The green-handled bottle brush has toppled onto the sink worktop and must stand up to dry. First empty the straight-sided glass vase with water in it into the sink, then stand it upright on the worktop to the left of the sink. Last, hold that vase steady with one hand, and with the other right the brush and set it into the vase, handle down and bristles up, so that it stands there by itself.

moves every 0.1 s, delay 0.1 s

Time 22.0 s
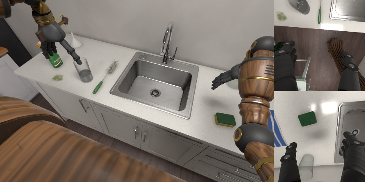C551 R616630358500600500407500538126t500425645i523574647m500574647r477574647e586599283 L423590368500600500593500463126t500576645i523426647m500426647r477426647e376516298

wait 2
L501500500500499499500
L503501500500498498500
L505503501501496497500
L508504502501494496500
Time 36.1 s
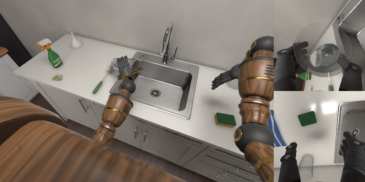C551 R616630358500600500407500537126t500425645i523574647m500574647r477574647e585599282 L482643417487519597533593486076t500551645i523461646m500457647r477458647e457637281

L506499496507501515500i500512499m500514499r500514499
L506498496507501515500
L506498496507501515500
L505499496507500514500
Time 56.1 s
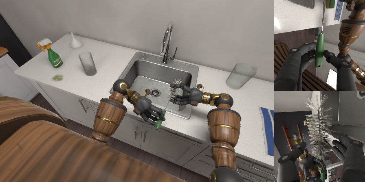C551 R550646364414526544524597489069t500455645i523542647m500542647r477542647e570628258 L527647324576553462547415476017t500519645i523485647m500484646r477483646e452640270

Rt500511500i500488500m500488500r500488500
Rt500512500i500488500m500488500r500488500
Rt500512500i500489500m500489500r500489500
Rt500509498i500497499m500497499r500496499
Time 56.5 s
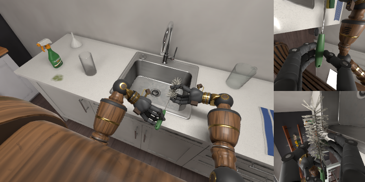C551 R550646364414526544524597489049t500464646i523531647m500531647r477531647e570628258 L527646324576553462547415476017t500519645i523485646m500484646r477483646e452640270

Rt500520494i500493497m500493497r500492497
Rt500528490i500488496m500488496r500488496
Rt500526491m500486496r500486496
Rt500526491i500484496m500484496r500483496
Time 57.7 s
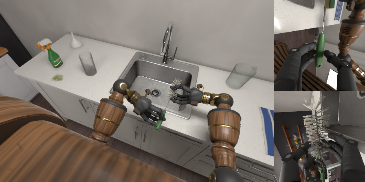C551 R550646364414526544524597489047t500467645i523531647m500532647r477532647e570628258 L527647324576553462547415476021t500521645i523484647m500482647r477482647e452640270

Lt500507500i500490500m500492500r500492500
Lt500515500i500483500m500485500r500485500
Lt500522500i500480500m500479500r500479500
Lt500526500i500476500m500475500r500475500
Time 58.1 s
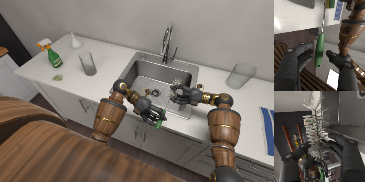C551 R550646364414526544524597489047t500467645i523531647m500532647r477532647e570628258 L527647324576553462547415476042t500531645i523471647m500471647r477470647e452640270

Lt500525500i500472500m500473500r500473500
Lt500529499i500473499m500474499r500472499
Lt500523499i500477499m500478499r500478499
Lt500517499i500486499
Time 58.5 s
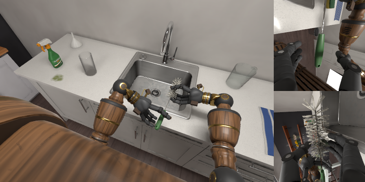C551 R550646364414526544524597489047t500467645i523531647m500532647r477532647e570628258 L527647324576553462547415476097t500557646i523443648m500442647r477441647e452640270

Lt500508499i500493499m500493499
Lt500504500m500498500
Lt500502500i500499500m500499500
Lt500501500
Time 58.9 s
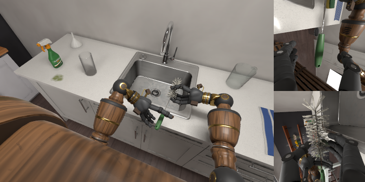C551 R550646364414526544524597489047t500467645i523531647m500532647r477532647e570628258 L527647324576553462547415476126t500573645i523429646m500428646r477428646e452640270

hold
hold
hold
L490493504
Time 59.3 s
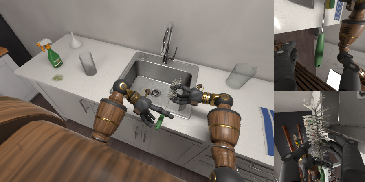C551 R550646364414526544524597489047t500467645i523531647m500532647r477532647e570628258 L527647324576553462547415476126t500574645i523428646m500428646r477428646e452640270

L480486510
L470482517501499501500
L464482521504497502500
L463488522507493505500
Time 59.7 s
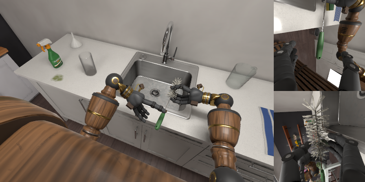C551 R550646364414526544524597489047t500467645i523531647m500532647r477532647e570628258 L517641330575555464549416475126t500574645i523428646m500428646r477428646e442639276

L466496521510490507500
L469500521512489507500
L470500521512489507500
L470501522512488508500
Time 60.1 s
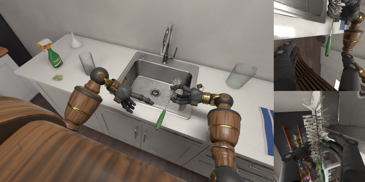C551 R550646364414526544524597489047t500467645i523531647m500532647r477532647e570628258 L502639340573566484561426471126t500574645i523428646m500428646r477428646e422634281

L469501522512488508500
L469501522512488507500
L470501521512489507500
L470501521512489508500
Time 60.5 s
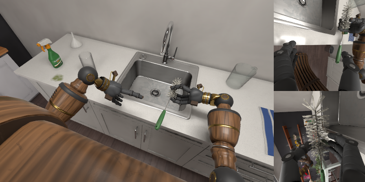C551 R550646364414526544524597489047t500467645i523531647m500532647r477532647e571628258 L489640350566575509574439471126t500574645i523428646m500428646r477428646e403626281

L470501522512488508500
L470502522512488508500
L470502522512488508500
L470501522513489508500
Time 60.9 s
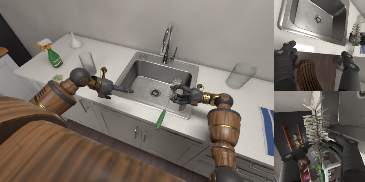C551 R550646364414526544524597489047t500467645i523531647m500532647r477532647e570628258 L477641359554579530584452474126t500574645i523428646m500428646r477428646e389615280

L471501522513489508500
L470503522512488508500
L469503523512488508500
L469504525512488508500
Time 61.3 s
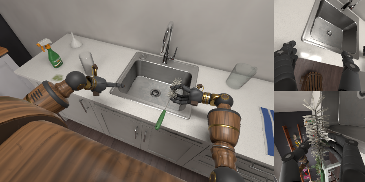C551 R550646364414526544524597489047t500467645i523531647m500532647r477532647e570628258 L462642371535576555593468483126t500574645i523428646m500428646r477428646e381608279

L468506527512488508500
L467508530512488508500
L466509532512488508500
L466510534512489508500
